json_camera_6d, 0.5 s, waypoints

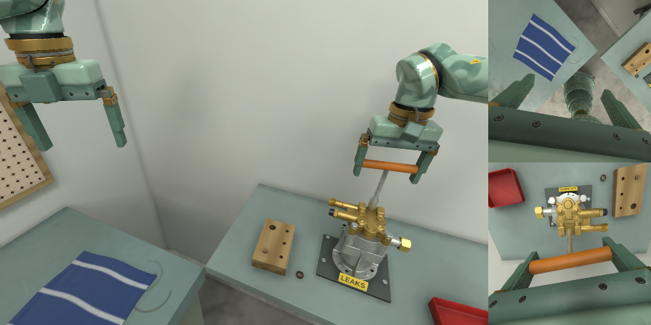R 308 23 498, 1 84 54, -97 -13 22, 104. L -269 -37 380, 0 84 54, 99 -6 9, 110. Base. Camera 1413, 0 -84 -54
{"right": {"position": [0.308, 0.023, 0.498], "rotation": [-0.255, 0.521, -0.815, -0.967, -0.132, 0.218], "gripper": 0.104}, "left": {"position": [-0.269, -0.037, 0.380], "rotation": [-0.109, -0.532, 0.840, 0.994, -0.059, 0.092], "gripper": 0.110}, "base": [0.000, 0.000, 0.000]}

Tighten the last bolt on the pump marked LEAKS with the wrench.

{"right": {"position": [0.308, 0.026, 0.500], "rotation": [-0.289, 0.515, -0.807, -0.957, -0.151, 0.247], "gripper": 0.093}, "left": {"position": [-0.269, -0.037, 0.380], "rotation": [-0.109, -0.532, 0.839, 0.994, -0.059, 0.092], "gripper": 0.110}, "base": [0.000, 0.000, 0.000]}
